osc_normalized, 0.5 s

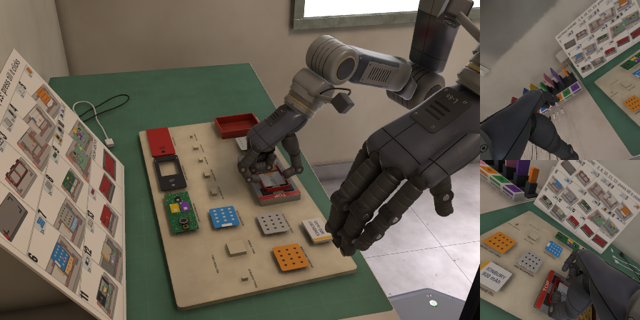R 472 -93 846, -1 10 -99, 100 1 -1, 26, tips 16 18 107, 16 75 108, 6 44 74, -9 40 66, -21 39 60. L 477 261 1049, 0 0 -100, -100 0 0, 96, tips 15 12 123, 21 -106 124, 4 -106 125, -13 -107 122, -28 -104 102. Base. Camera 720 571 1350, -23 -81 -54, -96 27 0

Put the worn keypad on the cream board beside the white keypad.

[-0.067, -0.460, -0.064, -0.024, 0.004, -0.002, 0.46, 0.000, 0.000, 0.000, 0.000, 0.000, 0.000, 0.000, 0.000, 0.000, 0.000, 0.000, 0.000, 0.000, 0.000, 0.000, 0.000, 0.000, 0.000, 0.000, 0.000, 0.000, -1.00, 0.000, 0.000, 0.000, 0.000, 0.000, 0.000, 0.000, 0.000, 0.000, 0.000, 0.000, 0.000, 0.000, 0.000, 0.000, 0.000, 0.000, 0.000]
